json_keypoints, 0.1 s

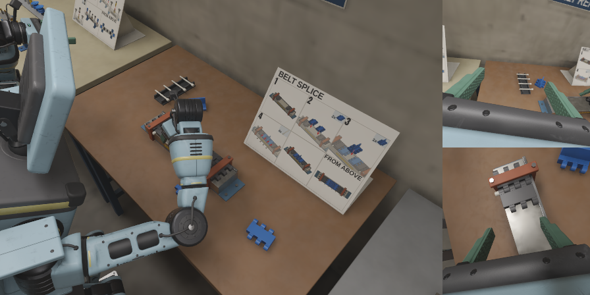R 520 46 994, -6 50 -86, 99 15 2, 83. L 329 444 1219, 95 7 -29, 7 -100 -2, 110. Base. Camera 292 -673 1789, 32 56 -76, 87 -49 0
{"right": {"points": [527.6, -14.5, 1097.9, 469.2, 38.1, 993.5, 571.2, 53.7, 995.3]}, "left": {"points": [215.0, 435.0, 1253.5, 333.9, 378.9, 1217.0, 325.0, 508.6, 1220.2]}, "base": [0.0, 0.0, 0.000]}

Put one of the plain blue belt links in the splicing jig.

{"right": {"points": [505.0, -46.6, 1100.1, 450.8, 19.1, 999.8, 558.0, 7.9, 992.7]}, "left": {"points": [214.8, 434.3, 1253.8, 333.8, 378.2, 1217.3, 324.8, 507.9, 1220.6]}, "base": [-0.2, -0.1, 0.000]}
